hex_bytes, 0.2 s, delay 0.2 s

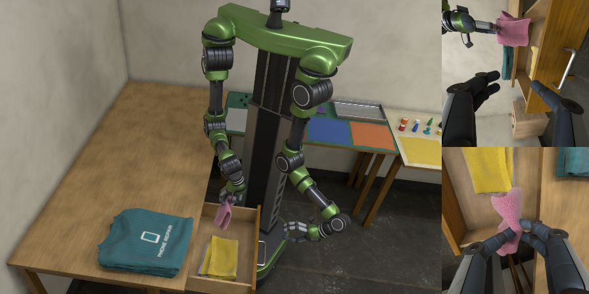R 87 1249 1066, -31 95 3, -95 -31 10, 2, tips 0 -7 141, 12 14 146, -12 11 145. L 352 1289 931, -98 17 9, 17 99 -2, 51, tips 0 34 145, 12 -33 147, -12 -33 146. Base. Camera 2113, 3 65 76, 100 -5 0

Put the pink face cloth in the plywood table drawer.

8027B08E0800800800FFF8008008008008008008008008008038EA829800800800992800800800800800800800800800800800800
